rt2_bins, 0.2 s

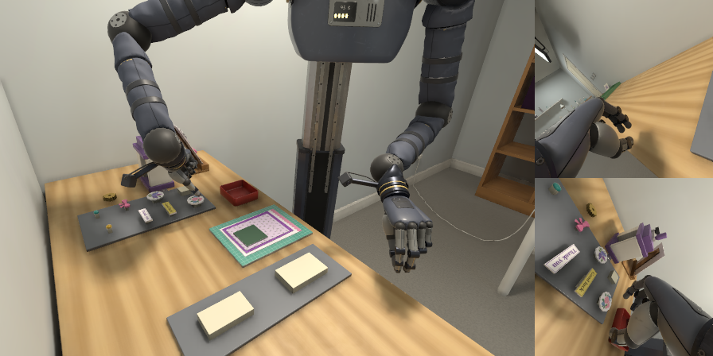R 177 -400 94, -31 40 -86, -84 -54 5, 39, tips 15 9 124, 15 83 125, 6 43 75, -10 40 67, -22 39 59. L 444 72 74, 48 1 -88, -88 4 -48, 13, tips 15 -33 125, 24 -60 126, 6 -60 125, -10 -41 66, -21 -39 60. Base. Camera 883 -200 477, -89 1 -45, 0 100 2

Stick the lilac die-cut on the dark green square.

0 122 112 128 127 128 157 150 128 128 128 128 128 128 128 128 128 128 128 128 128 128 128 128 128 128 128 128 128 221 128 128 128 128 128 128 128 128 128 128 128 128 128 128 128 128 128 128
